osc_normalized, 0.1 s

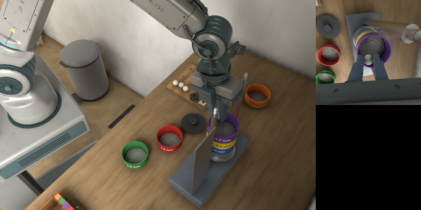R 418 -420 209, 4 -18 -98, 21 -96 19, 18. Base. Camera 58 -698 822, 33 51 -79, 80 -60 -5

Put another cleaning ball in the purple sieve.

[0.002, -0.014, 0.000, 0.000, 0.000, 0.000, 0.73, 0.000, 0.000, 0.000]
